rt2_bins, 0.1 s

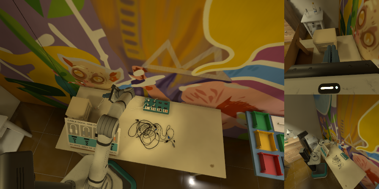R 511 379 1071, -40 76 -51, 88 47 0, 1. Base. Camera 173 -166 2194, 41 26 -87, 62 -78 6

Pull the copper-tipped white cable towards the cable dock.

0 140 114 117 126 128 127 255 128 128 128
